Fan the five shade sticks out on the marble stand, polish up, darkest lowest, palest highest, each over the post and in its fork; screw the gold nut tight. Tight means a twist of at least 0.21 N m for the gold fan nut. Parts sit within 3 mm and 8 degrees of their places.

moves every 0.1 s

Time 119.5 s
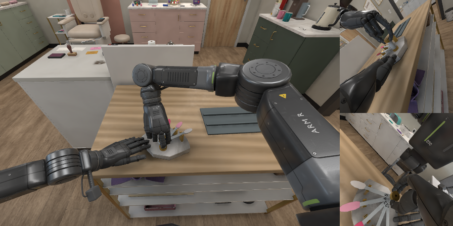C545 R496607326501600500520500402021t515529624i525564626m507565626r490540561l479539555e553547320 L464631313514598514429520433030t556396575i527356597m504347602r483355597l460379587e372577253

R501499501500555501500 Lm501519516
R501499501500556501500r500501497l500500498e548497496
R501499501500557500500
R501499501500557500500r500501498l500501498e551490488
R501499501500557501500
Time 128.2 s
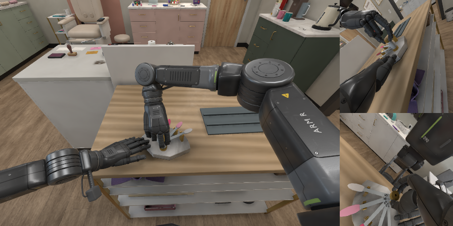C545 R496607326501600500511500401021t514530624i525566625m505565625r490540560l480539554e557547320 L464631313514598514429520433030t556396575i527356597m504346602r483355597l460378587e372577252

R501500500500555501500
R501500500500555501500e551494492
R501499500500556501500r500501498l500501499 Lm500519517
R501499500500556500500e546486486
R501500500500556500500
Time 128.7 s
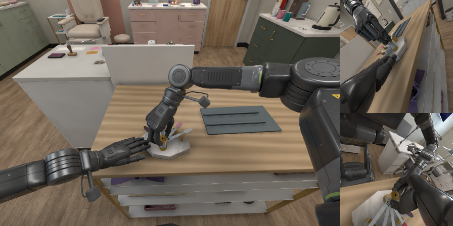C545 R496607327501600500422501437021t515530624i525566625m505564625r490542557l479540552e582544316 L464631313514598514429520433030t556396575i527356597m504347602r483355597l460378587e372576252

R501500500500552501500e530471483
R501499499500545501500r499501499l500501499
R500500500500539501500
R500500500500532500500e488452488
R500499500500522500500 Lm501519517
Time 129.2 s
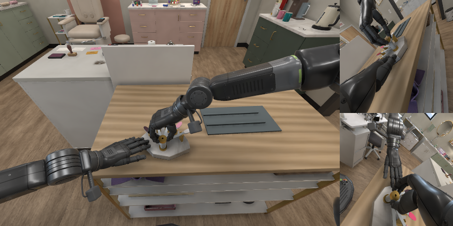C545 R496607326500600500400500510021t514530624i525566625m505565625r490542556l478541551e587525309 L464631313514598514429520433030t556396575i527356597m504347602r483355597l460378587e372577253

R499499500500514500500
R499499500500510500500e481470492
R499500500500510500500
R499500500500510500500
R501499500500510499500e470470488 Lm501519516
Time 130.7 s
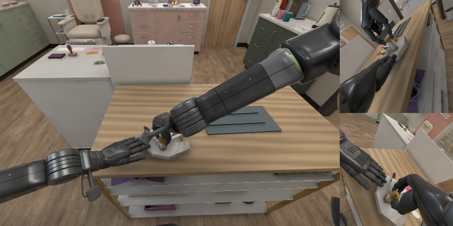C545 R496607326500600499456500590021t514529624i525566625m505564625r490543556l478541551e574517310 L464631313514598514429520433030t556396575i527356597m504347602r483355597l460378587e372577253

R499499500501557499500
R499500500500556499500e454518513
R499500500500556499500 Ll500499498
R500500500499556499500
R500499500500557499500 Ll500498497
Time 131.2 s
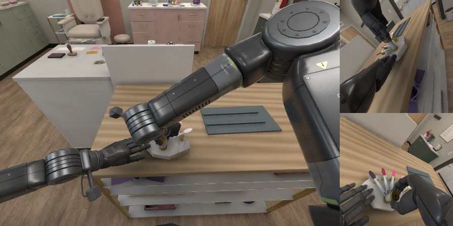C545 R496607326499600500552500585021t514529624i524565625m505564625r490543556l478542551e552524315 L464630313514598514429520433030t556396575i527356597m504347602r483355597l461379587e372576253

R500499500500547499500e469506499 Ll499498497
R500499500500525500500
hold
hold
hold
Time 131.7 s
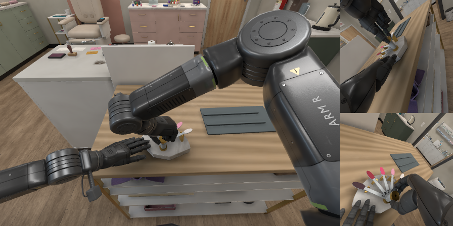C545 R496607326500600501583500556021t515529624i524566625m505564625r490543556l478542551e544526315 L464631313514598514429520433030t556396575i527356597m505347602r483355597l460379588e372577253

R500499500499498500500t502510498i499495499m501497499
R500499500499495500500t500501500i500499500m500499500
R500499501500489500500t500499500i500501500m500501500 Lm500519517
R501500501500481500500t500498500i500501500m500501500
R501500501500466500500t500498500i500502500m500502500
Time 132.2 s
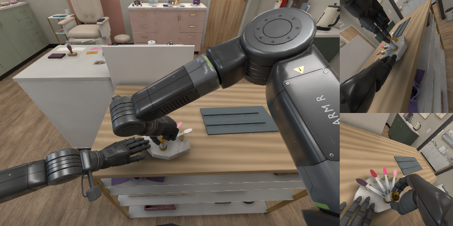C545 R496607326500600500573500568025t514527624i524567625m505567626r490543556l478542551e546525315 L464631313514598514429520433030t556396575i527356597m504346602r483355597l460379588e372577253

R501500501500452500500t500498500i500502500m500502500e531488498
R502500500500444500500i500501500
R503499499500442500500e550493496
R503499499500442501500e554497493
R502499500500443501500t500499500m501501500r500500503l501498502
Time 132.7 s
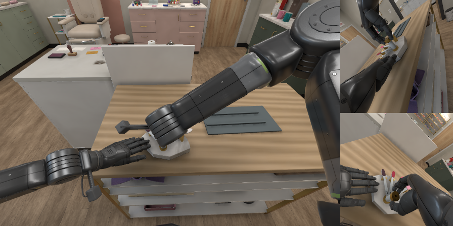C545 R496607326500600500487500599028t515525624i524569625m505568626r490543556l478542551e567520313 L464631313514598514429520433030t556396575i527356597m504347602r483355597l460379588e372577253

R501500500499444500500i500501500r500499504l500499503e551504490
R501500501499447500500r500499503l501497504e539498488
R501499501500459501500r501497504l501499505
R501499501500473501500m500501500r500498504l500500503
R501500501500480501500l500500503
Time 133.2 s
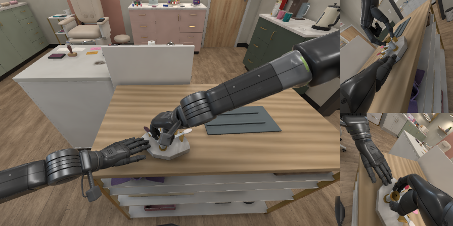C545 R496607326501600500420501560030t514524624i524570625m506569626r490540562l479539557e584520308 L464631313514598514429520433030t556396575i527356597m504347602r483355597l460379588e372577253

R500500501499483501500r500500502e494485494
R500500500499483500500r500500502l501500502e485476492
R500498501500483500500r500500502
R500499502501482500500l501500501e502501500
R500499502500481501500r500501501
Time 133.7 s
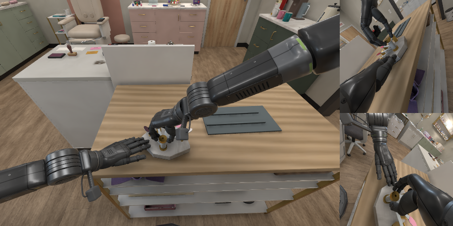C545 R496607326500600501405500532031t514524624i524570625m506570626r490540565l479539559e581513305 L464631313514598514429520433030t556396575i527356597m504347602r483355597l460379588e372577253

R501500501499478500500e532550513
R502500500500477500500e527555512
R501500500500476500500e518551510
R500500500500473500500e508550509
R500500500500462500500
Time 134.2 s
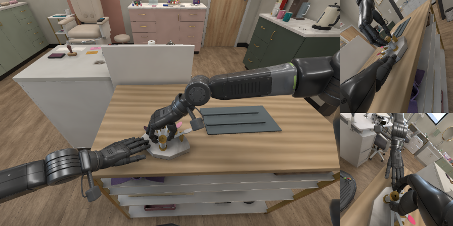C545 R496607326501600500400501490031t514524624i524570625m506570626r490540566l479539559e591538311 L464631313514598514429520433030t556396575i527356597m504347602r483355597l460379588e372576252

R501500501500451500500
R500499501500445501500 Lm501519516
R499500500500443500500
R499500500500441500500e449510514
R498500500500442499500e444501511 Lm501518516
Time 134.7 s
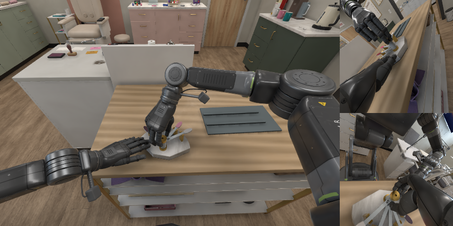C545 R496607326499600500450500413031t514524624i524570625m506570626r490540566l479539559e574552318 L464630313514598514429520433030t556396575i527356597m504347602r483355597l460379588e372576252

R499500500501442499500e445493507 Lm501518516
R499500499501442499500
R500499500501442499500e454492500
R500499500501447499500e459483498
R501499501501467499500
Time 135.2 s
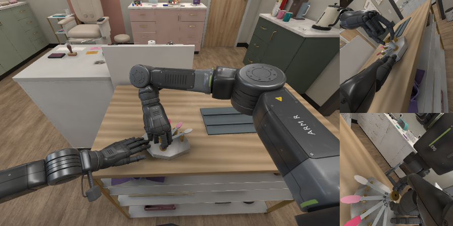C545 R495607326499600499547500412031t514524624i524570625m506570626r490540566l479539559e551549320 L464631313514598514429520433030t556396575i527356597m505347602r483355597l460379588e372577252

hold
hold
hold
Rt501503500i500497500m500496500
Rt501504500i500495500m500494500 Lm500519517
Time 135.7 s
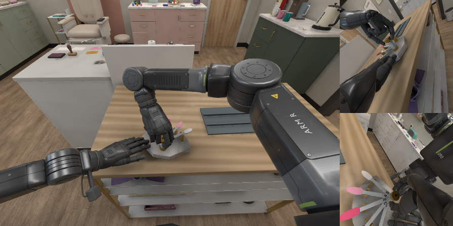C545 R496607326500600499556500417030t515525624i524569625m506570626r490540566l479539559e548547320 L464631313514598514429520433030t556396575i527356597m505346602r483355597l460379588e372576252

Rt500504500i500495500
Rt500504500i499500500m500499499
Rt500504500
Rt500504499i499496499m500496498
Rt501509498i499491498m500491498r500500498l500500498
Rt501514495i499488497m500488496r500500497
R501499500500504500500t501514495l501500497
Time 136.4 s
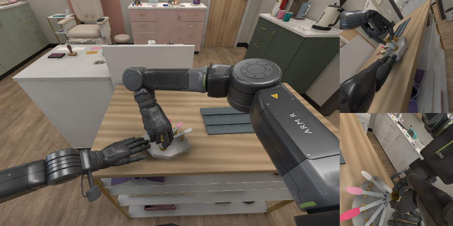C545 R496607326500600500556500417022t515529624i524567626m506566626r490540564l479539558e548547320 L464631313514598514429520433030t556396575i527356597m504347602r483355597l460379588e372576253

R501499500501518500500t501515495r500500497e509498501
R501499501501534500500m500492497r500500497l501501498
R501499501500546500500t502515496l500500498e531501501
R501499501500553501500r500500497l500500498
R501499501500556501500e548499497 Lm500519517
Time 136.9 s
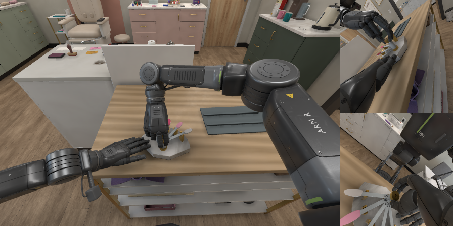C545 R496607326501600501498501400021t514530624i524566625m506565625r490540560l479540555e560548320 L464631313514598514429520433030t556396575i527356597m504347602r483355597l460379588e372576252

R502499500500557501500r500501497l500501498
R502499500500557501500e551492490
R501499500500557501500
R501499500500557501500t503515496r499501498l500501498e543480484
R501499500500555501500
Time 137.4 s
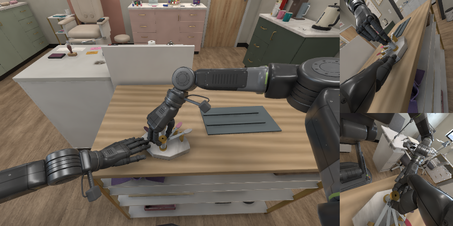C545 R496607327501600500415501448021t514529624i524566625m506565625r490541557l479541552e584543315 L464631313514598514429520433030t556396575i527356597m504347602r483355597l460379588e372577252

R501499500500548501500e522466484
R501499500500541501500r500502499
R500499500500535500500e491450487
R500499499500525500500
R500499499500515500500
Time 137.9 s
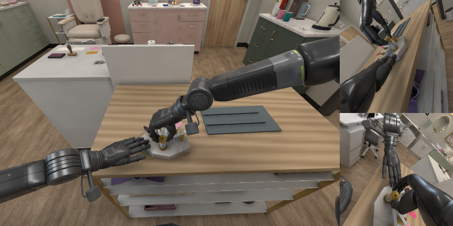C545 R496607327500600500401500514021t514529624i524566625m506564625r490543556l478541551e586522308 L464630313514598514429520433030t556396575i527356597m504347602r483355597l460379588e372576253

R500499499500510500500t504516495e484474493
R500499500500509500500e479471492
R500500500500509500500t505513496i499493498m499495498
R500499500500509500500t505515496i499492498m499494498 Lm501519516
R501499499500509500500t504516495i499491498e473474489
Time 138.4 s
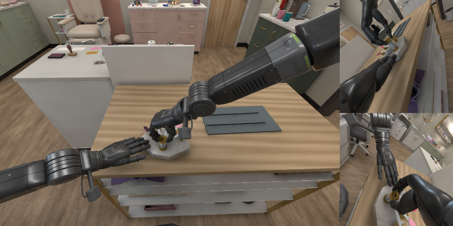C545 R496607326500600500405500531021t515529624i524566625m506564625r490543556l478541551e575507304 L464631313514598514429520433030t556396575i527356597m504347602r483355597l460379588e372576252

R501499499500509500500e485486493 Lm501518516
R501500499499509500500e501500500 Lm501518516
R500500499500509500500
R500499500500509500500
R500499500500509500500
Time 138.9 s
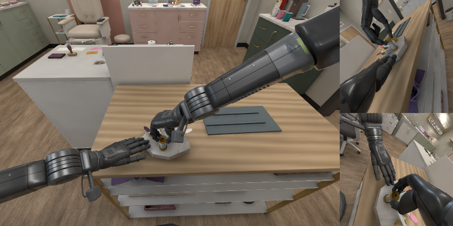C545 R496607326500600500411500545021t514529624i525566626m505564625r490543556l478541551e576508304 L464631313514598514429520433030t556396575i527356597m505347602r483355597l460379588e372577252

R500500499500515500500
R500500499500530500500e509523511
R500500500500543500500
R500499500500551500500e474509512
R499499500500555500500
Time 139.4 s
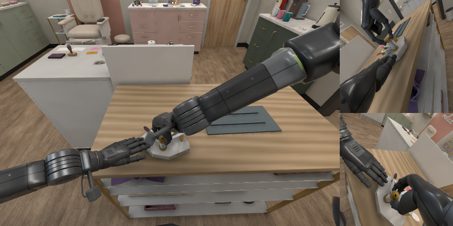C545 R496607326500600500450500587020t515529624i525566626m505564625r490543556l478541551e575517309 L463631313514598514429520433030t556396575i527356597m504347602r483355597l460379588e372577252

R499500500500556500500e447499508
R499499500500557499500e452513512
R499499501500557499500e459525514
R499500501500557499500
R499499501500557499500t506516495i498491497m501495499
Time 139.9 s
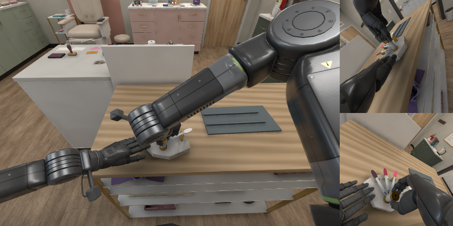C545 R496607326499600500546500589021t514529624i525565626m505564625r490543556l478541551e553523315 L464631313514598514429520433030t556396575i527356597m504347602r483355597l460379588e372576253

R500499501500553499500e466508500
R500499501499534500500
R500499501
R500499501499503500500
hold
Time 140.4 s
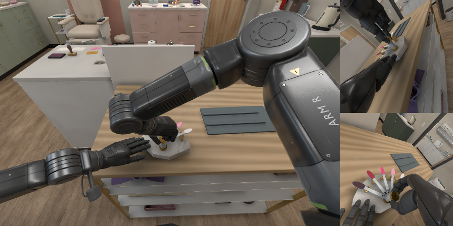C545 R496607326500600500583500556021t515529624i524565625m506564626r490543556l478541551e544526315 L464631313514598514429520433030t556396575i527356597m504347602r483355597l460379588e372577253

hold
R501500501500500500500
hold
hold
hold
R500499501499498500500t505514496i498492498m500496498
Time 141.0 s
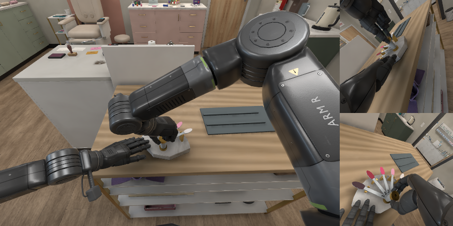C545 R496607326500600501583499556021t515529624i524565625m506564626r490543556l478541551e544526315 L464631313514598514429520433030t556396575i527356597m504346602r483355597l460379588e372577253

R500499501499495500500t502506499i499497499m500498499
R500499502499489501500t500499500i500501500m500501500
R500499502500481501500
R500499501500466500500t500498500i500501500m500502500
R501499501499451500500t500498500i500502500m500502500e531489498
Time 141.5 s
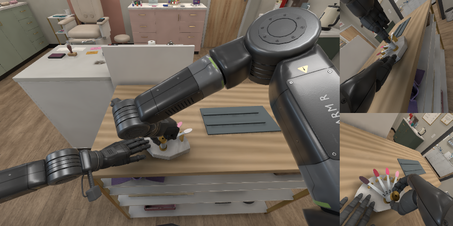C545 R496607326500600501563499577025t515527624i524567626m506566626r490543556l478541551e549524315 L464631313514598514429520433030t556396575i527356597m505347602r483355597l460379588e372577253

R502500500499444500500t500497500i500503500m500502500
R503500499500442500500m500502500e550493496
R503500499500442500500m500501500 Lm500519517
R502499500500443500500m500502500r500499502l500499502e555500491
R502499500500444500500r500498506l501498505
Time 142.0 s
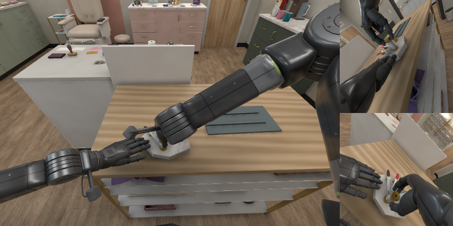C545 R496607326501600500467500594030t515524624i524570626m506569626r490543556l478541551e573521312 L464631313514598514429520433030t556396575i527356597m504347602r483355597l460379588e372577253

R502499500499448501500r500499504l500499504e540498487 Lm500519517
R502499501499459501500r500497504
R501499502500472501500r500498504l500500502
R501500501500480501500
R500500501500482501500e494482493
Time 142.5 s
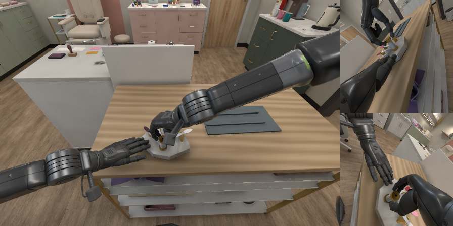C545 R496608326500600500416500554031t515524624i524570626m506570626r490539563l478540556e584519307 L464631313514598514429520433030t556396575i527356597m504347602r483355597l460379588e372577253

R501500500499483500500r500500502l500500502
R501499501500483500500e487481494
R500498502500483500500e503504501
R500499502500480500500r500501501l501500501 Lm501518516
R501501500500478500500e529551513
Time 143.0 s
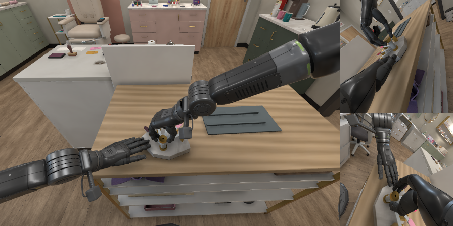C545 R496607326501600500403500525031t515524624i524570626m506570626r490539565l478540559e584517307 L464631313514598514429520433030t556396575i527356597m504346602r483355597l460379588e372576253

R502500500500477500500
R501500501500477500500l500499501e517547509
R500499500500473500500e509550509 Le503501506
R500500501500462500500e496551512
R501500501500451500500
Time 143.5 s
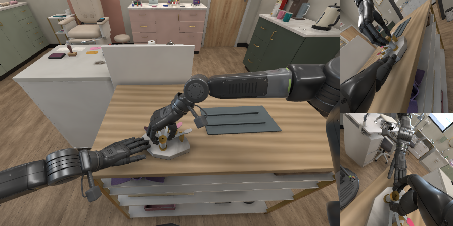C545 R496607327501600501403501475031t515524624i524570626m506570626r490540566l478539560e591544312 L464631313514598514429520433030t556396575i527356597m504347602r483355597l460379587e372577253

R500500501499445500500
R499500501500443500500e455516516
R499500500500442500500
R499499500500442500500e446501511
R499500500500442499500e445493507
